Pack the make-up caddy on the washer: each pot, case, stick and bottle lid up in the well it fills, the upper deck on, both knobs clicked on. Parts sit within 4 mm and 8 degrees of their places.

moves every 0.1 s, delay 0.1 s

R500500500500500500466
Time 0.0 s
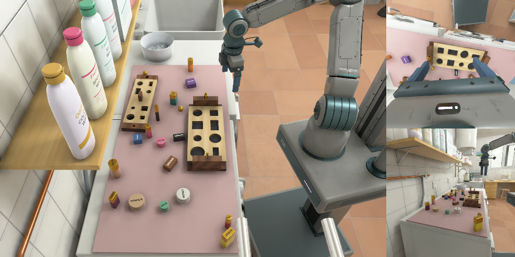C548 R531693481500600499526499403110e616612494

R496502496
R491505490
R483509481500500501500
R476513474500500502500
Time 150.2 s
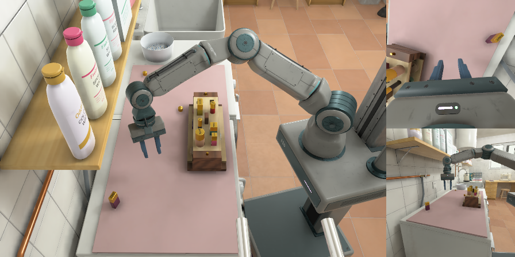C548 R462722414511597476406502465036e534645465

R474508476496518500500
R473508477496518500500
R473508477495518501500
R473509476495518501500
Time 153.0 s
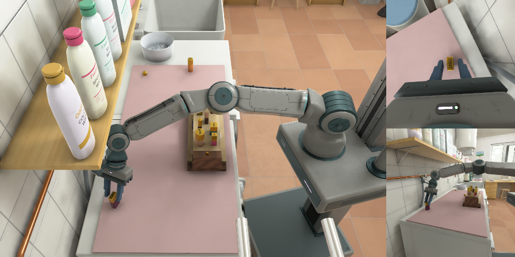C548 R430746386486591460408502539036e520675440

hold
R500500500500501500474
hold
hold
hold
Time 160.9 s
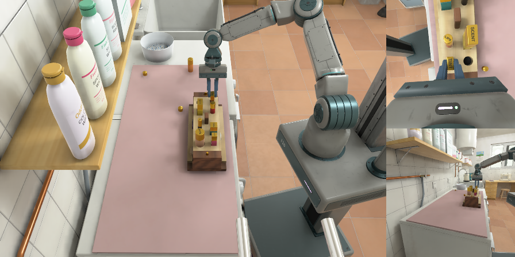C548 R516726494501590456400501500015e599643518

R500503500
hold
R500502499
R500502500
R499502500
R499502501
R501502501
R501502500
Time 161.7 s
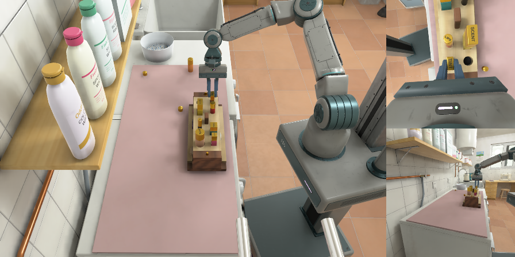C548 R516726494501590456400501500015e599643518

R501502499
hold
R500502498
hold
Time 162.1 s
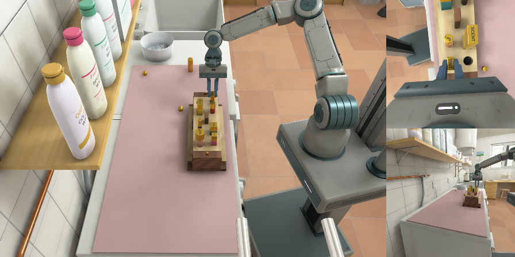C548 R516726494501590456400500500015e599642518

R499502498
R498502499
R498502500
R499502501
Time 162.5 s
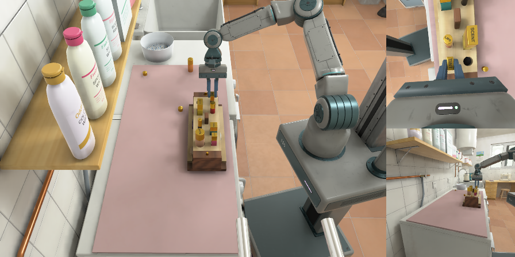C548 R516726494501590456400501500015e599643518

R500502502
R500502503
R501502503
R501502503
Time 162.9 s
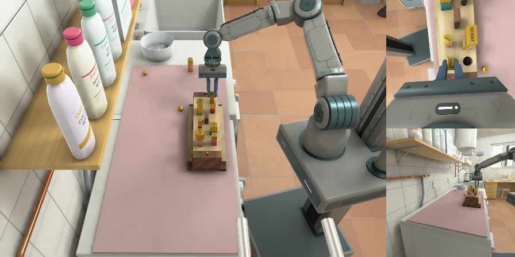C548 R516726494501590456400501500015e599643519

R502502502
R503502502
R504502502
R503502501
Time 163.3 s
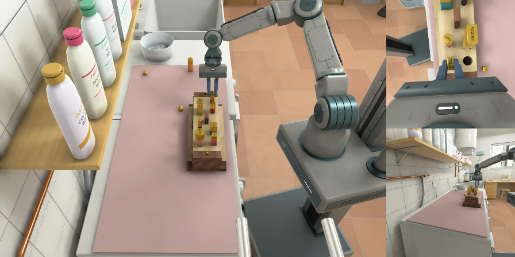C548 R516726494500590456400500500015e599643519

R503502501
R502502500
R502502499
R501502498
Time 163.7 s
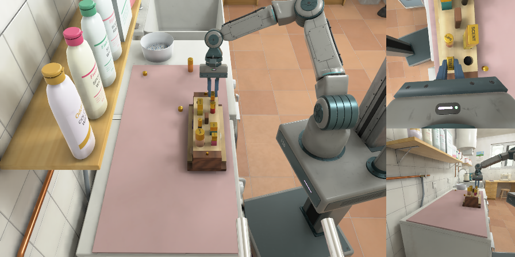C548 R517726494500590456400500500015e600643519

R502502497
R501502497
R500502497
R499503497
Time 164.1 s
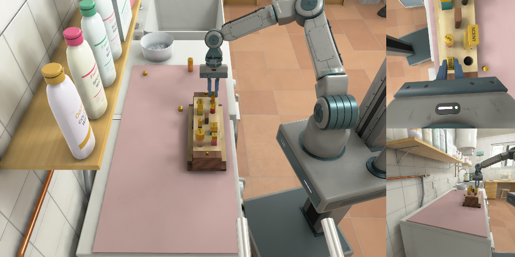C548 R517726494500590456400500500015e600642518

R498502497
R497502498
R496502498
R496502498
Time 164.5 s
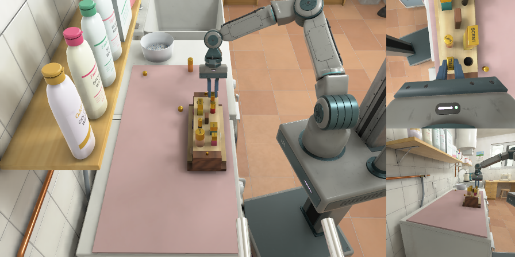C548 R516726494501590457400501500015e599642518

R496502498
R496502499
R497502500
R498502501
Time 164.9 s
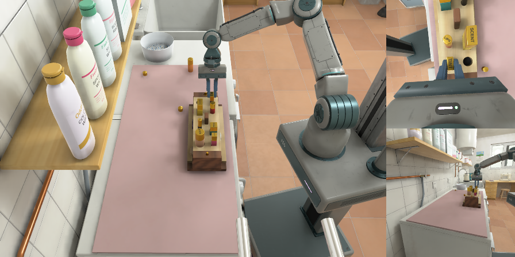C548 R516726494502590456400502499015e598642518

R497502502
R497502503
R497502504
R498502504
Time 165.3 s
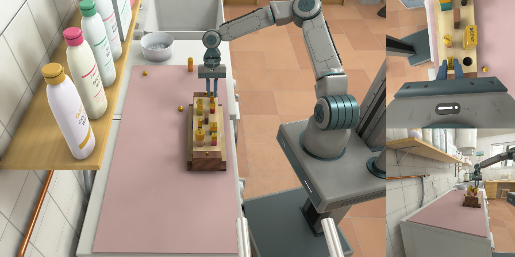C548 R516726494502590456400502499015e598643518

R498502505
R499502504
R500502504
R501502505
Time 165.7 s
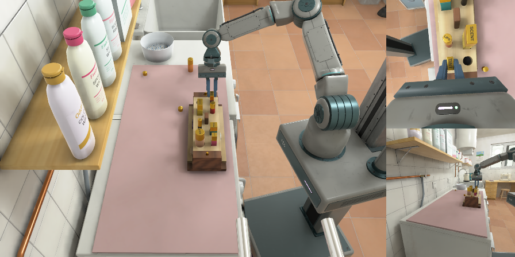C548 R516726494502589455400502499015e598643519

R501502504
R501502502
R501502501
R501502500
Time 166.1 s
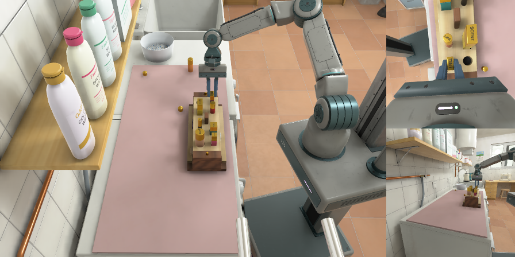C548 R516726495501589455400501499015e599643519

R501502500
R501502500
R502502501
hold
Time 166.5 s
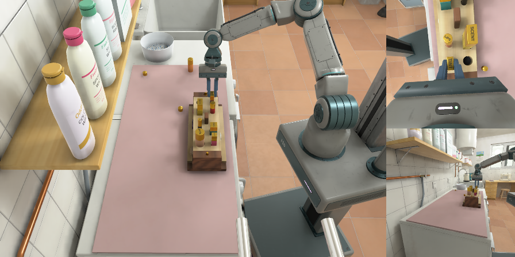C548 R516726494500590456400500500015e599643518

R503502501
R503502500
hold
R502502499
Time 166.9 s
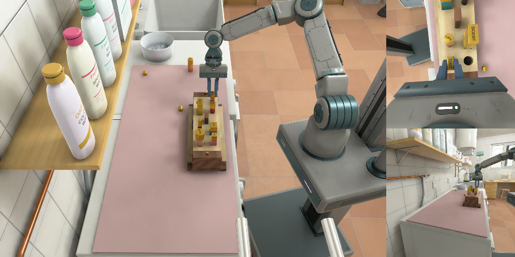C548 R516726494500590456400500500015e600642518

R502502498
R503502497
hold
R501502496
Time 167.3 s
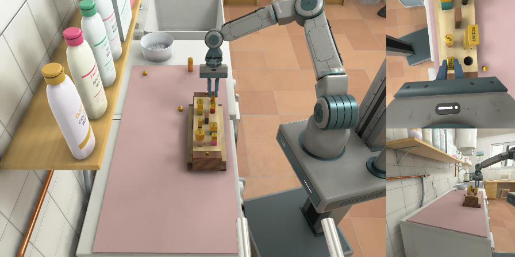C548 R517726494500590456400500500015e600642518

hold
R500502496
hold
R498502496
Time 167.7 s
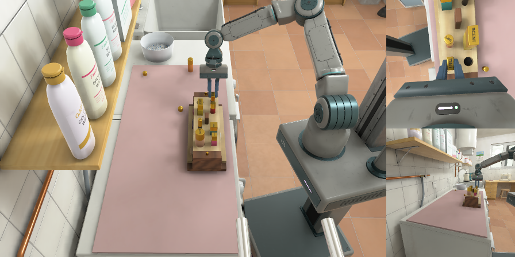C548 R517726494501590457400501500015e600642518

R498502496
R497502495
R496502496
hold
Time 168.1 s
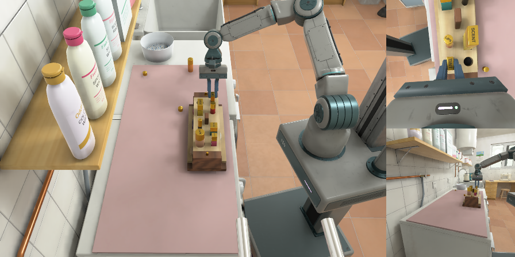C548 R516726493502590457400502500015e599641518

R496502497
R497501497
R496500496500500501500
R495498497
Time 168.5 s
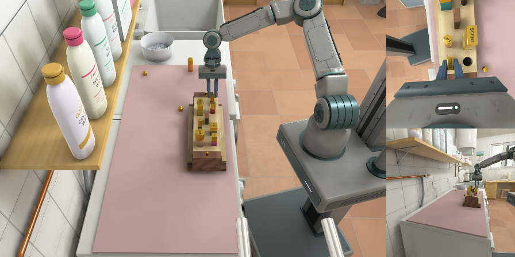C548 R516726493502590457400502500015e598642518

R495499498
R496500498
R496501498
R496502498
R497502498
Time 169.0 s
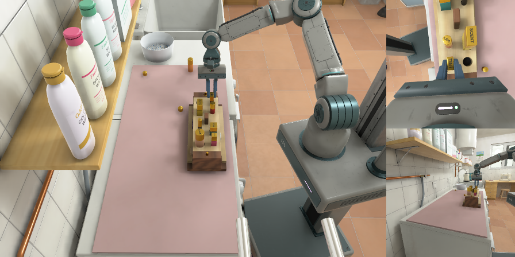C548 R515726493503590457400503499015e597641517

R498502499499499502500
R499502499
R500502499500499501500
R500502499
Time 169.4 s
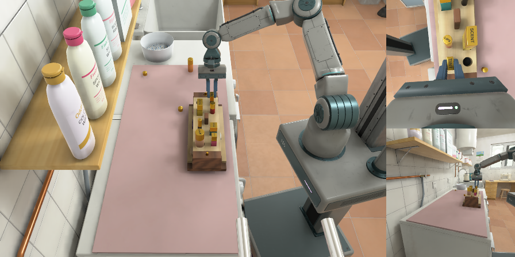C548 R516726493502590457400501499015e598642518

R501502500
hold
R501502500500500500500
R500502500500501500500
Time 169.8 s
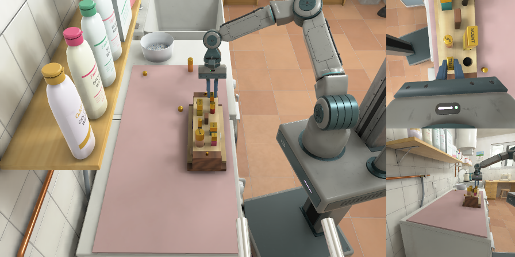C548 R516726493502590457400501498015e598642518

hold
R499502502
hold
hold
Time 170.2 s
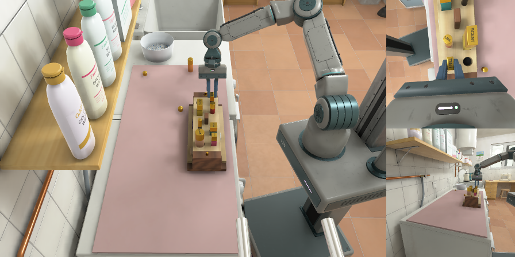C548 R516726494501590456400501499015e598642518

R500502502
hold
R500502503
R501502503
R502502503
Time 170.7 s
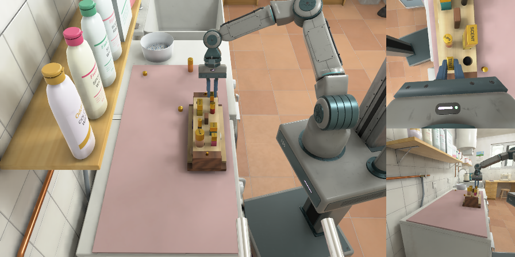C548 R516726494501590456400501499015e598643518

R502502504
R503502504
R503502503
R503502501
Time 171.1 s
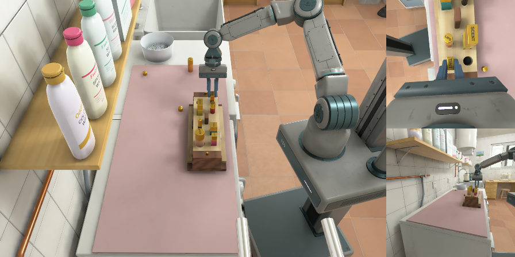C548 R516726494501590456400500499015e599643518

R503502500
hold
R503502499
R502502498
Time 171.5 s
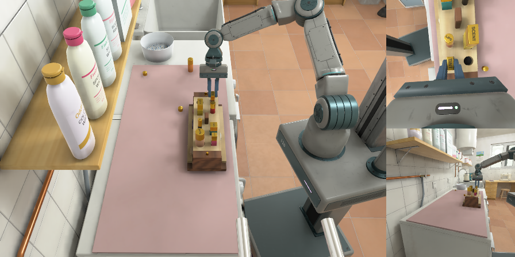C548 R517726494500590456400500499015e600642518

R501502497
R500502496
hold
R499502498
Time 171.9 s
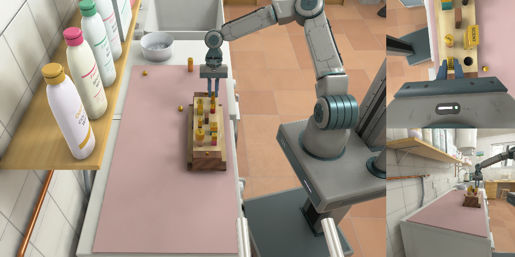C548 R517726494501590457400500500015e600642518

R499502498500501499500
R498502498
R498502498500500500500
R498502497500497501500
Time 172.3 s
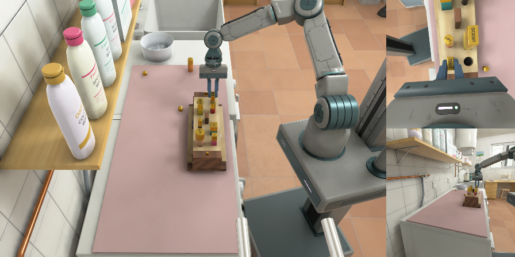C548 R517726494501590457400502500015e599641518

hold
R498502498499500500500
R498502498499503500500
hold
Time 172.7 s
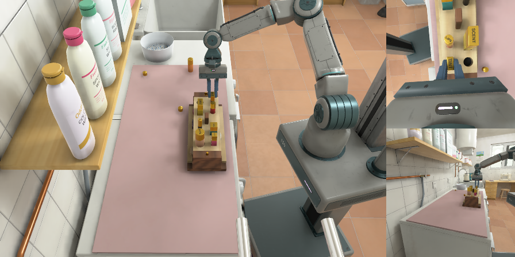C548 R516726494502590457400502498015e598642518

R500502497
R500502498500498501500
R500502498500497500500
hold
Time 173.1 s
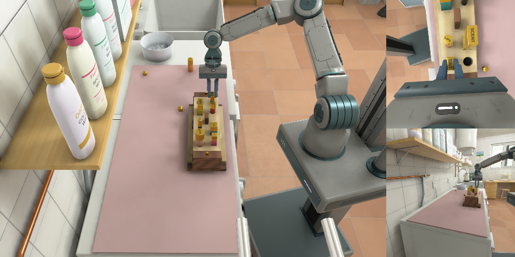C548 R516726494501590457400501499015e599641518

R501502497499501500500
R501502497499503500500
hold
R500501497500498500500
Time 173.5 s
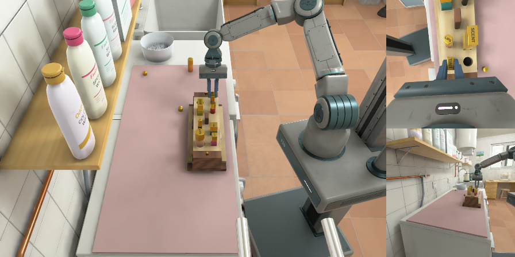C548 R516726494501590457400501500015e599641518

R501502497500496500500
R500502497
R500502498499501499500
R499502498499503499500
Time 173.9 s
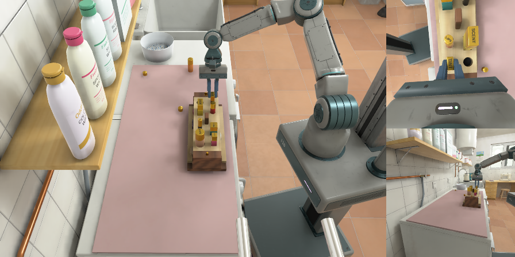C548 R516726493501590457400501498015e599641518

R499502497
R499502498500499500500
R499502499500497500500
hold
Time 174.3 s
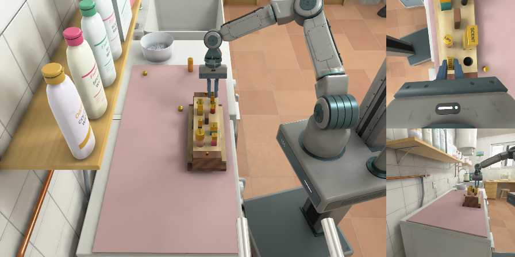C548 R516726493501590457400501500015e598641518

R499502499500500501500
R500501499500503501500
R500502500
R500502500500500500500
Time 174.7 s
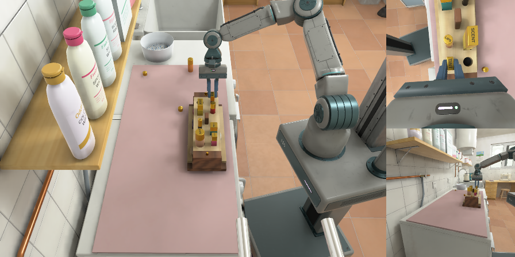C548 R516726494501590457400501500015e599641518

R501502500500497500500
hold
hold
R502502499501502499500
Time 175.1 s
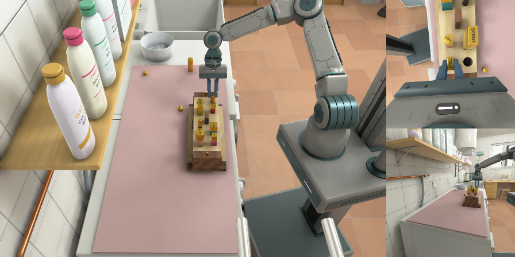C548 R516726494501590456400500498015e599642518

R502502499501503499500
R501502498
R500502498500498499500
R500502498500496499500
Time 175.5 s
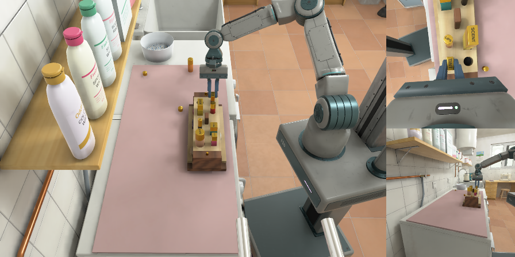C548 R517726494500590457400501501015e599641518

hold
R499502498500501500500
R498502498500503500500
hold
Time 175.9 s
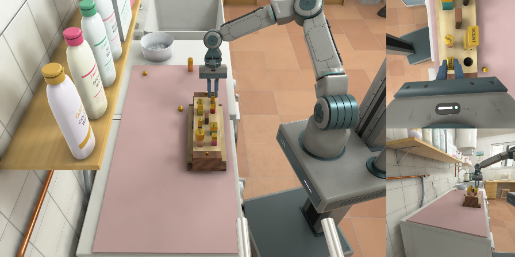C548 R517726494502590457400501499015e599641518

R497502499500499500500
R497502499500497501500
hold
R498502500500500501500
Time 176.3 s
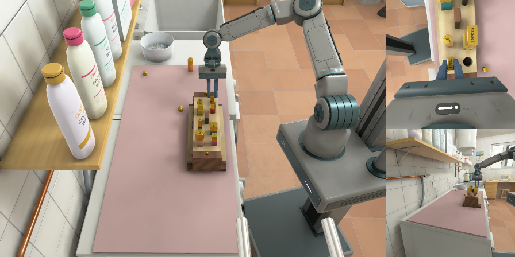C548 R516726494502590457400502499015e598641518

R499502501500503500500
hold
R499502501500500501500
R500502502501497501500
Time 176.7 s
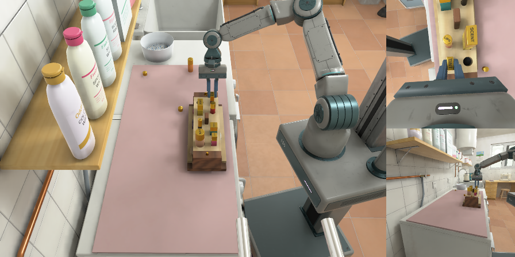C548 R516726494501590456400502500015e598641518

R501502502501497500500
R502502501501500500500
R501502501501503500500
R502502500501503500500
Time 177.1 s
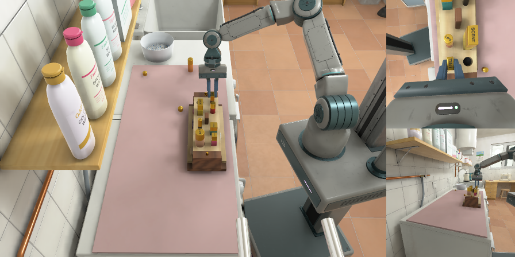C548 R516726494502590456400501498015e598642518

R502502500
R503502500500498499500
hold
hold
